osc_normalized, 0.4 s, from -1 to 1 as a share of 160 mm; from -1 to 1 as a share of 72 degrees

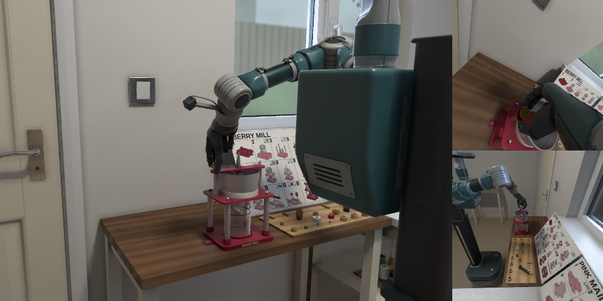R 492 70 226, 0 0 -100, 97 -25 0, 32, tips 15 24 125, 24 71 125, 7 70 126, -10 41 64, -22 39 58. Base. Camera -410 549 445, 86 -49 -18, -49 -87 2

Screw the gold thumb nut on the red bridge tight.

[-0.006, -0.012, -0.001, -0.002, 0.001, 0.591, 0.34, 0.000, 0.000, 0.000, 0.000, 0.000, 0.000, 0.000, 0.000, 0.000, 0.000, -0.006, 0.007, 0.000, 0.000, 0.000, 0.000, 0.000, 0.000]
